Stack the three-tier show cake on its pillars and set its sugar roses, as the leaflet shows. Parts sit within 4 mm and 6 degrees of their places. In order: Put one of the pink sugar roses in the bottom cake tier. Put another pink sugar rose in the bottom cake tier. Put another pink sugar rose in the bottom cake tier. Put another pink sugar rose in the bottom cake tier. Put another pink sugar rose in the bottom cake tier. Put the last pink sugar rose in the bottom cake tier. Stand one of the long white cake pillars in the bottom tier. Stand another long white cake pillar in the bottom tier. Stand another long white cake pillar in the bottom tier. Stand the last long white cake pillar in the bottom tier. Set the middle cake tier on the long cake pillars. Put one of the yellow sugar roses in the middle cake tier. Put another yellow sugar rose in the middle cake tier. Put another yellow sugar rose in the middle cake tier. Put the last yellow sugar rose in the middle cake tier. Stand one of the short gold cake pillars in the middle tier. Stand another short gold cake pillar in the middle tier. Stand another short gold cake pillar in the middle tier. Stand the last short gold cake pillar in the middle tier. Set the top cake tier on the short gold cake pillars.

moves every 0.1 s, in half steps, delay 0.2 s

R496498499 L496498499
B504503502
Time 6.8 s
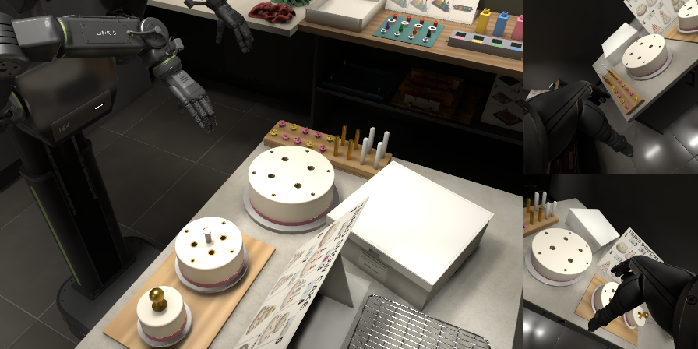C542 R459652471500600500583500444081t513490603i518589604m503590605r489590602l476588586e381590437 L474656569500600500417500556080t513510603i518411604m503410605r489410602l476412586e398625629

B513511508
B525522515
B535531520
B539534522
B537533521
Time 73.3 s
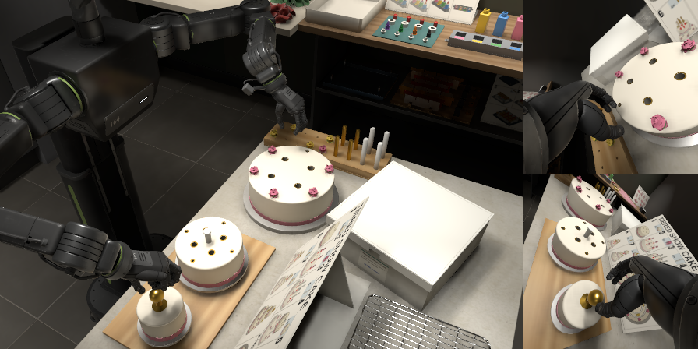C542 R445688381500600500591500540044t513511604i520567605m505568605r492534556l482532550e355638396 L516687507500600500411499546032t512483605i520439606m506438606r492466556l482467550e492644594

L553514534500452498500e504466484
L553518534500452498500e505466481
L554522532500452500500e507466473
L554530532500452500500e506464467
L551538534500452498500e508468461
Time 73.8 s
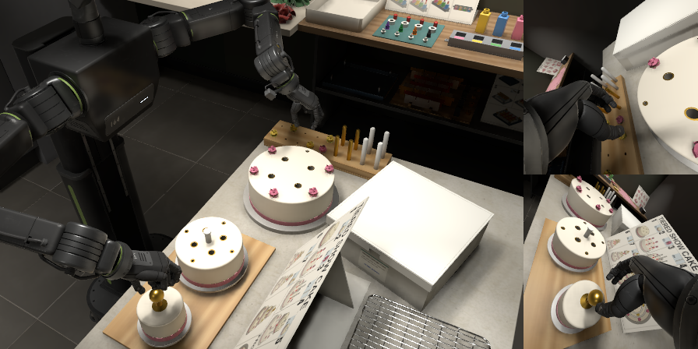C542 R445688381500600500591500540044t513511604i520567605m505568605r492534556l482532550e355638396 L528690514500600500401500512032t512483605i520439606m506438606r492466556l482467550e492637592

L549554533500456498500e510484459
L542568529500460498500e514506460
L530574520500474498500e515524467
L514568512500486498500e513528474
L505544505
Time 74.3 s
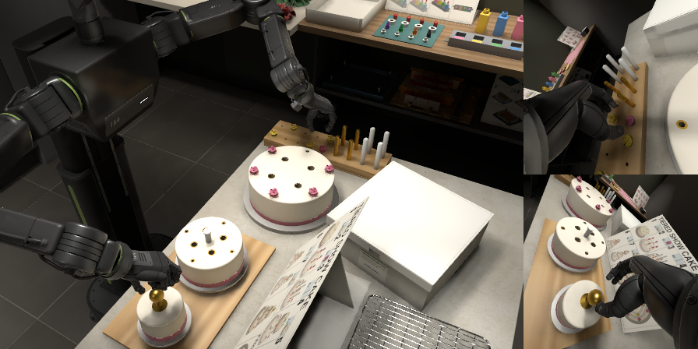C542 R445688381500600500591500540044t513511604i520567605m505568605r492534556l482532550e355638396 L539699520500600500402500479032t512483605i520439606m506438606r492466556l482467550e494632585

L499522504500498500500
hold
hold
hold
hold
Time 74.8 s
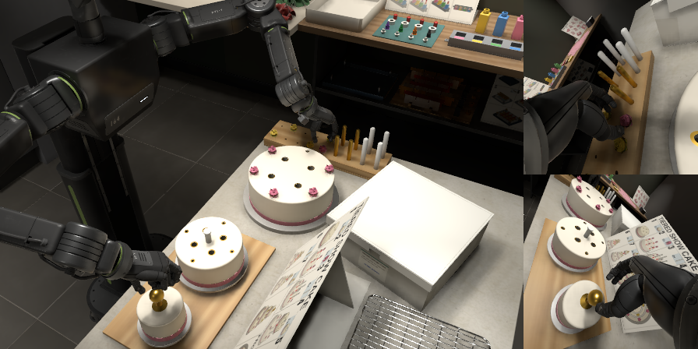C542 R445688381500600500591500540044t513511604i520567605m505568605r492534556l482532550e355638396 L541708521500600501404500473032t512483605i520439606m506438606r492466556l482467550e495635582

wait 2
L500510502
L502522500
L502532500
L502536500t501496500i500504500m500503500
L500534502t501494500i500506500m500506500
L498532501i500506500
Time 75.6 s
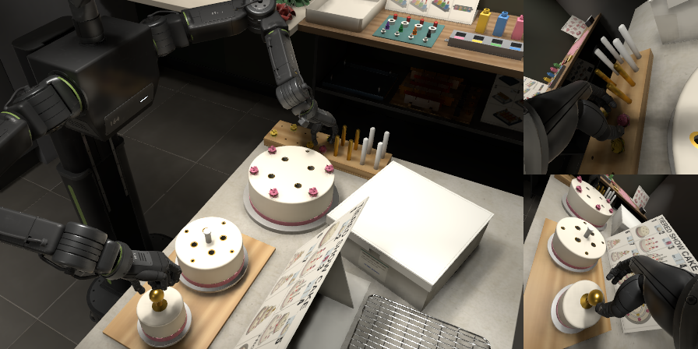C542 R445688381500600500591500540044t513511604i520567605m505568605r492534556l482532550e355638396 L541711521500600501404500473032t512483605i520439606m506438606r492466556l482467550e496637581

L498520501t500495500i500506500m500506500
Lt500500499i500507500m500501500
L499504504t500496499i499503499m500502499
Lt501488497i499505498m499505498r500500498l500500498
Lt502481495i498507497m499508497
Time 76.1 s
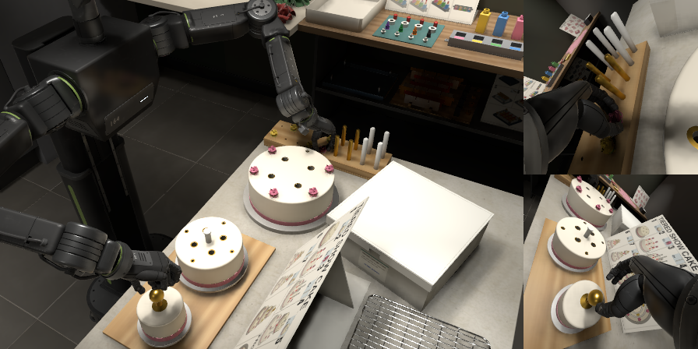C542 R445688381500600500591500540044t513511604i520567605m505568605r492534556l482532550e355638396 L542717521500600501404500473021t513479605i521446606m506444606r492466556l482467550e496640580

Lt502481494i499508497r500500497l501500498
L500500502i498509497m500509497l501500498
Lr500500498
L500490502r500500498l500500498
L498472501i499510497r500500498l500500498
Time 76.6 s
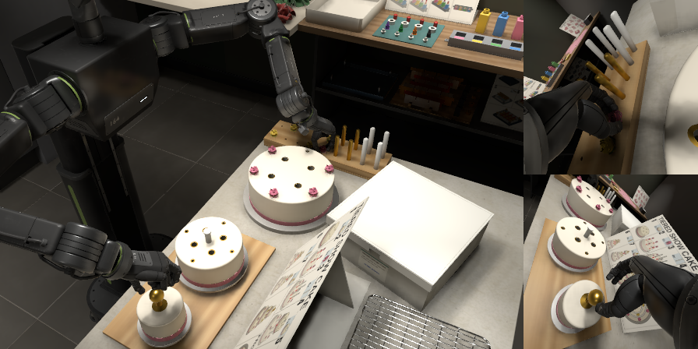C542 R445688381500600500591500540044t513511604i520567605m505568605r492534556l482532550e355638396 L541717521500600501404500473018t513477604i520446605m505445605r492466553l483467548e496640580

L498450501e497476505
L498434501r500500498l500500498e494466509
L495416497500504500500e491458510
L489400487500508500500e489452510
L479390470500516500500r500499498l500499499e488438499
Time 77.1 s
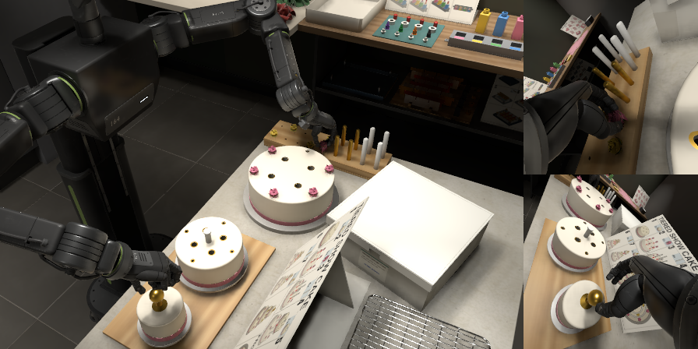C542 R445688381500600500591500541044t513511604i520567605m505568605r492534556l482532550e355638396 L542711521500600500404500473018t513477604i520446605m505445605r492467550l482467545e496637581

L467392452500524500500e488436489
L456412437500534500500e490444481
L447440425500540502500e496464474
L447474425500540502500e502480469
L450504429500538502500t501483495m500509496r499499499l500499499e507496465
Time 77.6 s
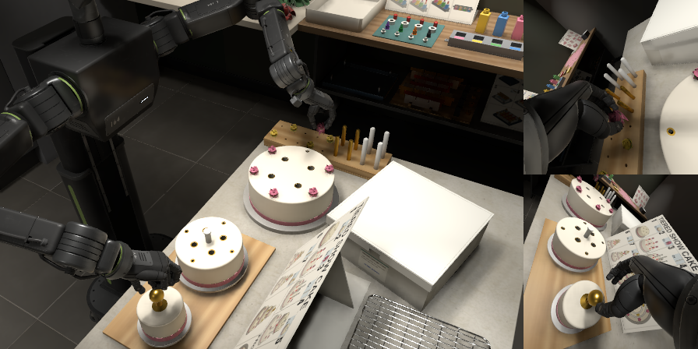C542 R445688381500600500591500540044t513511604i520567605m505568605r492534556l482532550e355638396 L537690514501600500401501485018t513477604i521446605m505445605r492466548l482466543e493625581

L462524447498530500500
L477538469
L488536489
hold
L498510501
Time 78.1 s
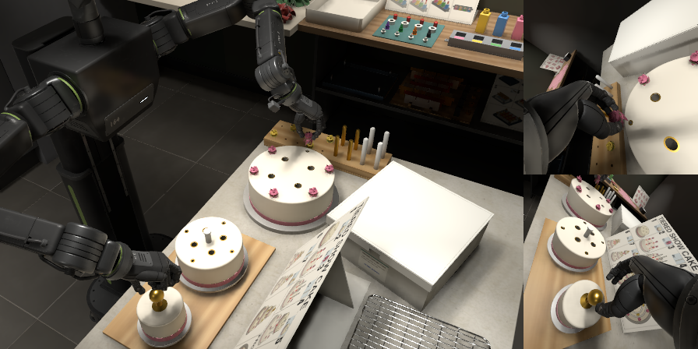C542 R445688381500600500591500541044t513511604i520567605m505568605r492534556l482532550e355638396 L528690500500600500400500510018t513477604i520447605m505445605r491465547l482465543e494624576

hold
hold
hold
hold
hold
hold
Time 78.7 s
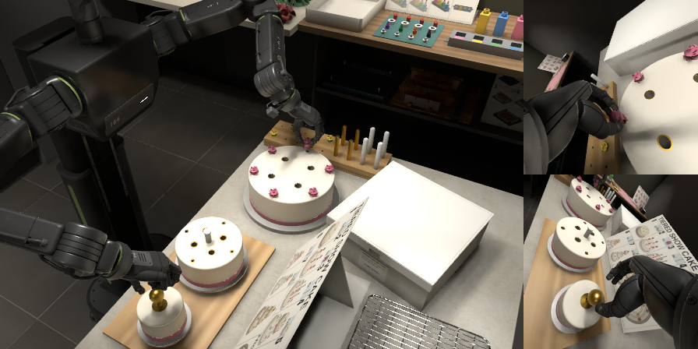C542 R445688381500600500591500540044t513511604i520567605m505568605r492534556l482532550e355638396 L527693500500600500401500510018t513477604i520447605m505445605r491465547l482465543e495625575

L499500504
L501504504
L503508503
L503512503
L501512502
L499512504
L497512503
L497512503
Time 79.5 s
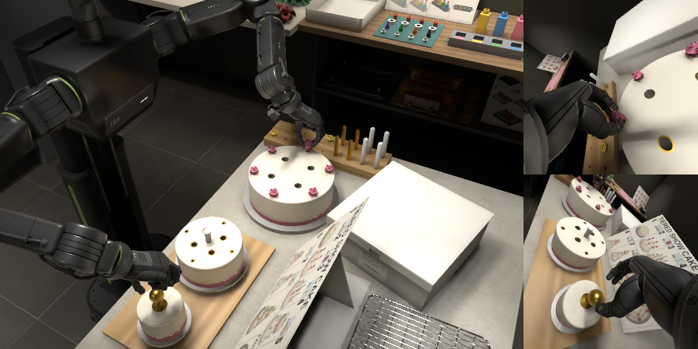C542 R445688381500600500591500540044t513511604i520567605m505568605r492534556l482532550e355638396 L528695500500600500401500510018t513477604i520447605m505445605r491465547l482465543e495626575

L500512502
L500512502
L500514502
L499514504
L499510504t501491498i499505499m500504499
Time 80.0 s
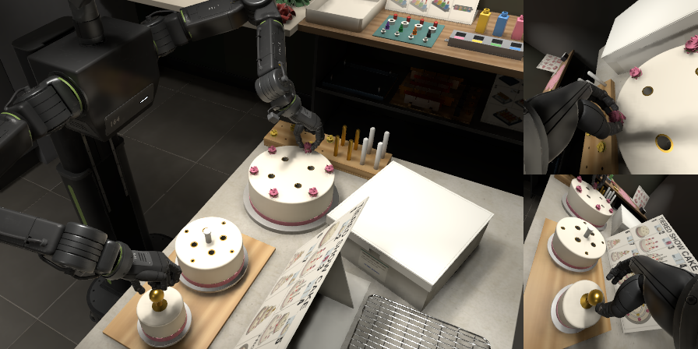C542 R445688381500600500591500540044t513511604i520567605m505568605r492534556l482532550e355638396 L528697500500600500401500510018t513477604i520447605m505445605r491465547l482465543e495628574

Lt500499500i500501500m500501500
Lt500501500i500499500m500499500
Lt500501500i500498500m500498500
Lt500502500i500498500m500498500
Lt500502500i500497500m500497500
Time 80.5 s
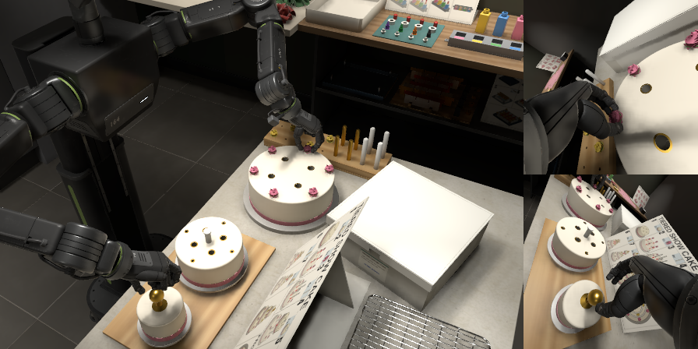C542 R445688381500600500591500540044t513511604i520567605m505568605r492534556l482532550e355638396 L528699500500600500401500510021t512479605i521446606m505444606r491465547l482465543e496629574

Lt500505500i500494500m500495500r500500502l500500501
Lt500503500r500501503l500501504
Li499496500r500501506l500501503
Ll501501505
hold
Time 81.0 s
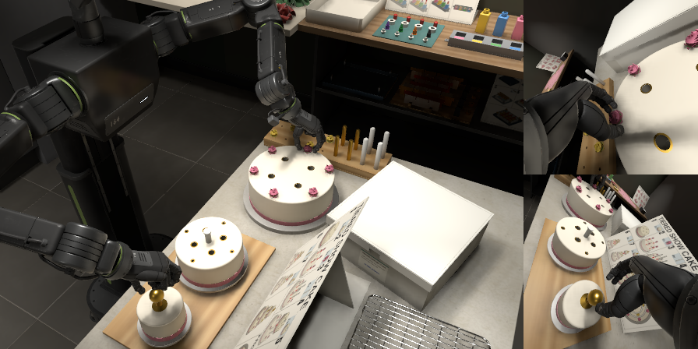C542 R445688381500600500591500540044t513511604i520567605m505568605r492534556l482532550e355638396 L528700500500600500401500510031t512483605i521440606m505439605r491465549l482466544e496629574

Lr500500502l501501503
Lr500500502
Ll500500501
Ll500500501
Lr500500501
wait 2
L498480501t500497500i500502500m500502500
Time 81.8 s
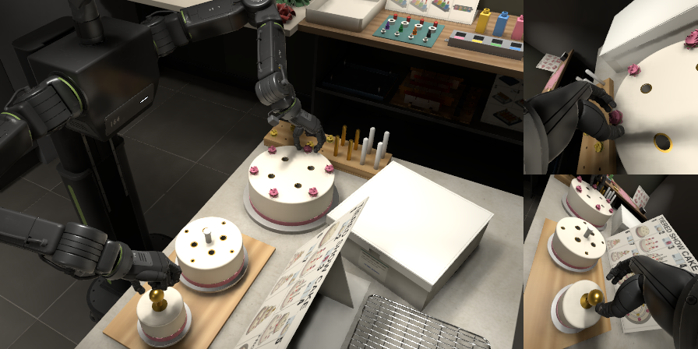C542 R445688381500600500591500540044t513511604i520567605m505568605r492534556l482532550e355638396 L528699500500600500401500510033t512484605i520438606m505438605r491466555l482467550e496629574

L501458502t501491499i500505499m500504499r500500499l500500499e493476502
L518434509500496500500t500497499i500502499m500502499r501500500l501500500
L543426519500490502500t500501500r501500500l501500500
L575430531500482502500i500499500m500499500r500500501
L603440543500476500500t500502501i500499501
L622456549500474500500m500500501r499500500e501496488
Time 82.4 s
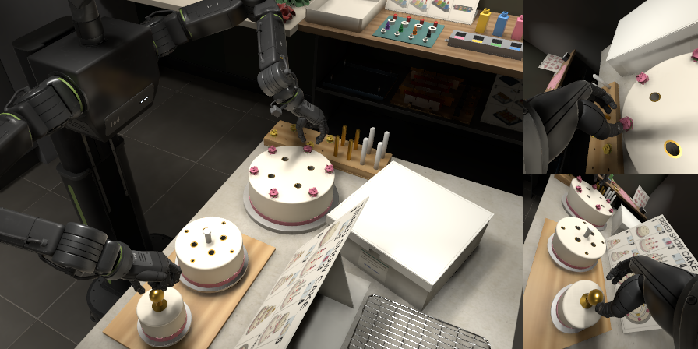C542 R445688381500600500591500540044t513511604i520567605m505568605r492534556l482532550e355638396 L531691501500600500400500508025t513479604i520441605m505441605r492466555l483467550e494625575

L629468553500472498500
L633482554500470498500
L631496554500470498500
L624518550500472498500
L609536544500474498500
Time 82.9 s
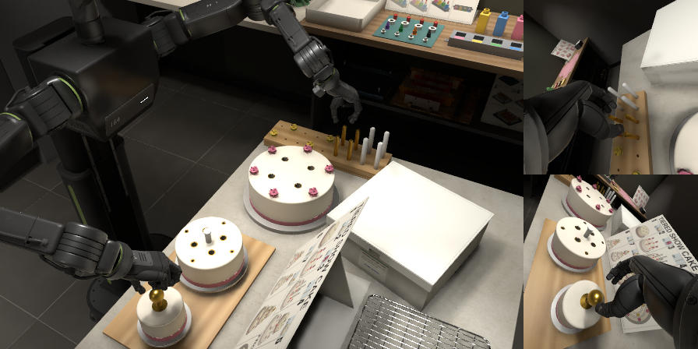C542 R445688381500600500591500540044t513511604i520567605m505568605r492534556l482532550e355638396 L555682510499600500401499490028t513481605i520440606m505440606r491466556l483467550e494624574

L574550533
L538554520501490496500
L512538509
L501520504
hold
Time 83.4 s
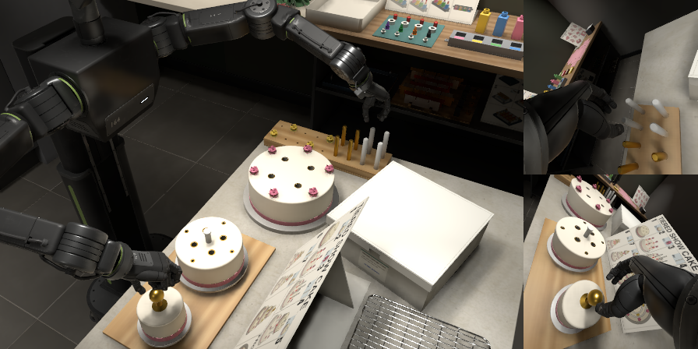C542 R445688381500600500591501540044t513511604i520567605m505568605r492534556l482532550e355638396 L575688518498600500403498474028t513481605i520440606m505441606r491466556l483467550e497633564

hold
hold
hold
hold
hold
hold
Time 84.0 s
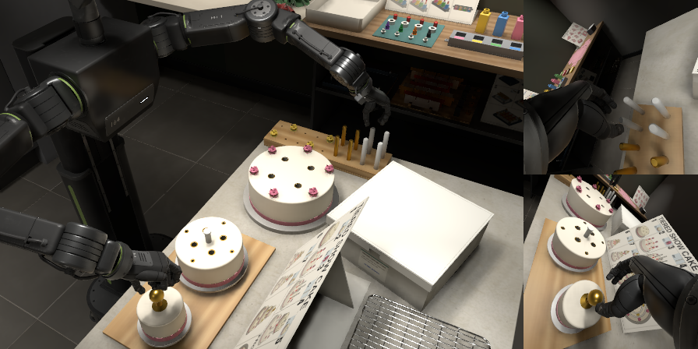C542 R445688381500600500591500540044t513511604i520567605m505568605r492534556l482532550e355638396 L576691518500600500404500474028t513481605i520440606m505441606r491466556l483467550e497634563

hold
L497512503
L497524503e500506492
L499534504
L499534504t500496500i500504500m500503500
L497534503t500494500i500506500m500506500
L497530503t500494500i500506500
L498522501t500494500i500506500m500506500
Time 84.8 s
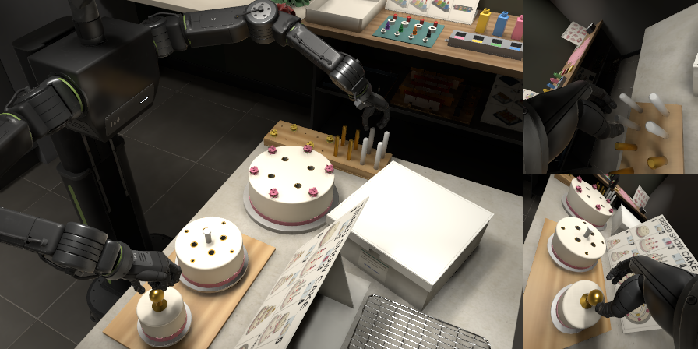C542 R445688381500600500591500540044t513511604i520567605m505568605r492534556l482532550e355638396 L576696518500600500404500473027t513480605i520441606m505441606r491466556l483467550e498636563

Lt500494500i500506500m500506500
Lt500494500i500506500m500506500
Lt500494500i500507500m500506500
Lt500497499i500503499m500502499
Lt500492497i499503498m500503498r500500499
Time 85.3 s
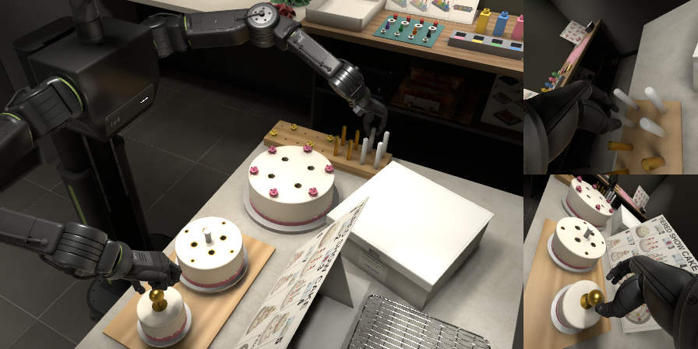C542 R445688381500600500591500540044t513511604i520567605m505568605r492534556l482532550e355638396 L576700518500600500404500473009t513472605i520450606m506450606r491466556l483467550e498638562

Lt501487495i499504497m499504497r500500497l500500498
Lt502485495i499506498m499506497
Ll500500498
Lt501488496i498507498r500500498l501500498
Lr500500498
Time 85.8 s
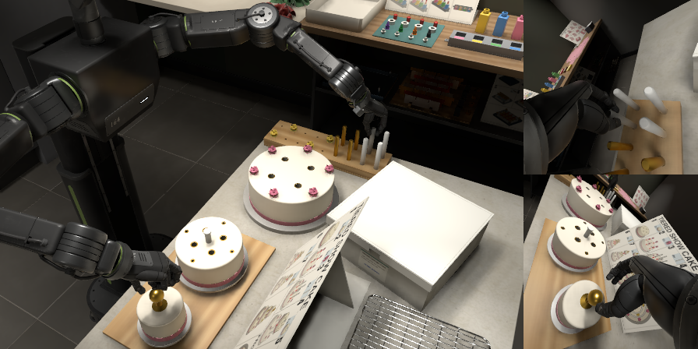C542 R445688381500600500591500540044t513511604i520567605m505568605r492534556l482532550e355638396 L576700518500600500404500473006t513470604i520451605m505451605r491466553l482467548e498638562

Lr500500498l501500498
L497498503
Lr500500498l500500498
hold
hold
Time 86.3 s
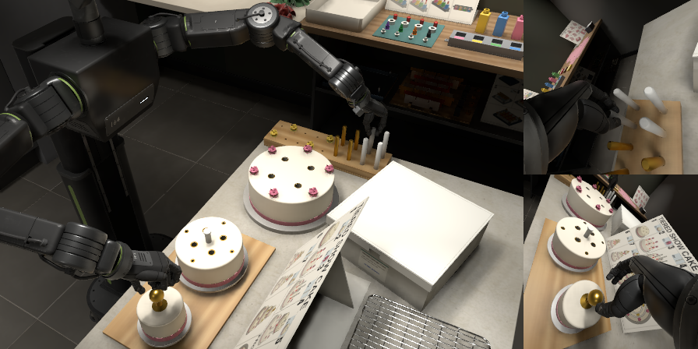C542 R445688381500600500591500540044t513511604i520567605m505568605r492534556l482532550e355638396 L576700518500600500404500473006t513470604i520451606m505451605r492467551l483467546e498638562

L498480501r500499498l500499499
L498460501
L496440501
L494426500
L488408497500502502500
L478392488500506502500e491450504
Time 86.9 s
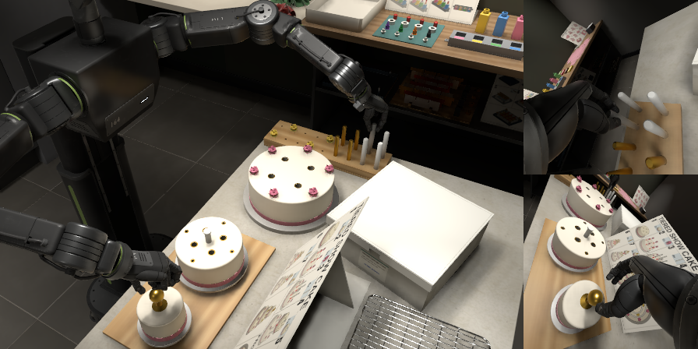C542 R445688381500600500591500541044t513511604i520567605m505568605r492534556l482532550e355638396 L576695518500600500404500474006t513470604i520451606m505451605r492466548l482466544e498636563

L463384476500512500500e485438509
L447386464500516500500
L430398451500520500500
L418412440500524502500
L408428431500528502500e477442500
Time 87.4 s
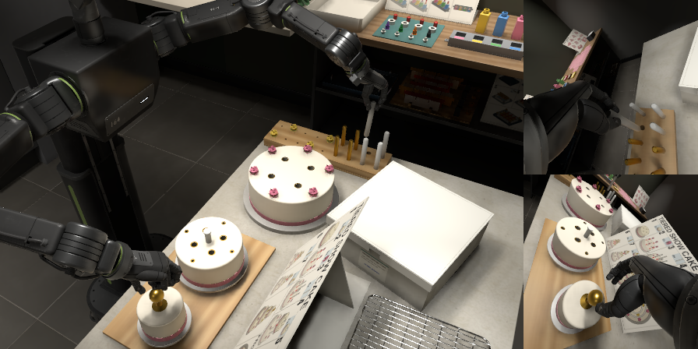C542 R445688381500600500591500541044t513511604i520567605m505568605r492534556l482532550e355638396 L571674514500600500402500479006t513470604i520451606m505451605r492466548l482466544e495625566

L401444427500530502500e477444494
L394464423500532500500e482454489
L390482421500532502500t499489496r500499499l500499499e486470488
L392500421500534502500e492482483
L395520424500532502500e497492479
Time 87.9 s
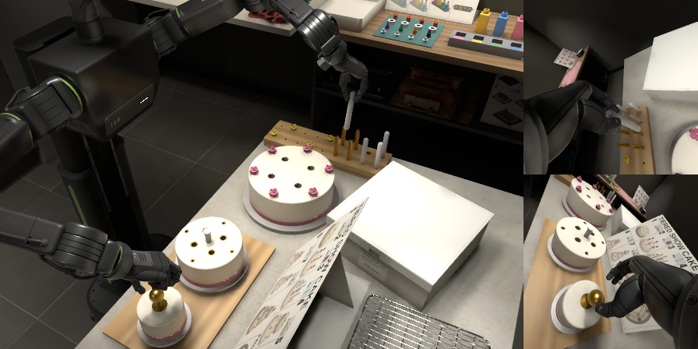C542 R445688381500600500591500541044t513511604i520567605m505568605r492534556l482532550e355638396 L552659500500600500400500498006t513470604i520451606m505451605r492466548l482466544e491613567

L406546433500530502500e503504474
L422568443500524502500
L449576464500516502500
L473568483
L490542498
